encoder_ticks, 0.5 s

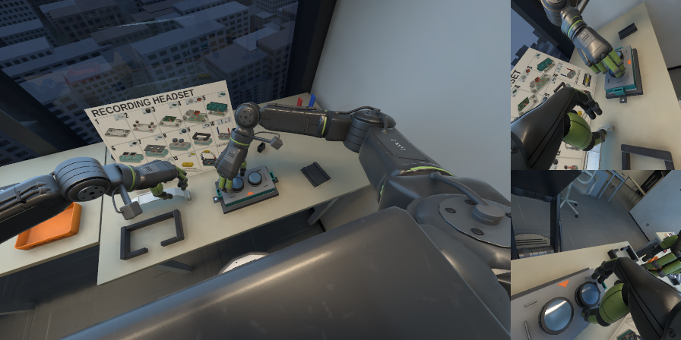R joints 62 34 -77 94 101 -75 -73, 384 -62 87, 1 0 -100, -59 81 -1, 55, tips 15 12 124, 24 82 126, 6 82 125, -10 40 66, -22 39 59. L joints 71 57 -88 124 67 -47 11, 388 117 133, 0 0 -100, -50 86 0, 26, tips 15 -26 124, 24 -68 125, 6 -67 125, -10 -40 66, -21 -39 60. Torso joints 448. Base. Head -20 58. Camera 88 -23 623, 50 -18 -85, -34 -94 0
2751,2430,1169,3122,3198,1197,1220,55,15,12,124,24,82,126,6,82,125,-10,40,66,-22,39,59,2856,2702,1041,3462,2807,1511,2168,26,15,-26,124,24,-68,125,6,-67,125,-10,-40,66,-21,-39,60,448,0,0,2048,1822,2707

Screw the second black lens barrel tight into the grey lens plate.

2860,2221,1027,2938,3223,879,637,56,15,11,124,24,82,126,6,83,125,-10,40,66,-21,39,59,2856,2703,1041,3463,2806,1511,2169,26,15,-26,124,24,-68,125,6,-68,125,-10,-40,66,-21,-39,60,449,0,0,2048,1822,2706
